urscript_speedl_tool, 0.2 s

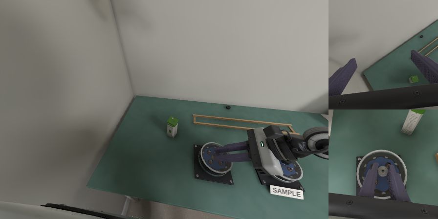R 212 425 185, -59 77 23, 36 -1 93, 24. L -99 -85 457, 40 76 52, 79 0 -61, 128. Base. Camera 517, 0 70 72, 100 0 0

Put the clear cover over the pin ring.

speedl(in_tool([-0.011, -0.001, 0.015, 0.04, 0.01, -0.07]), a=5) # right
rq_move(228) # right
speedl(in_tool([0.000, 0.000, 0.000, 0.00, 0.00, 0.00]), a=5) # left
rq_move(0) # left
set_base([0.000, 0.000, 0.00])
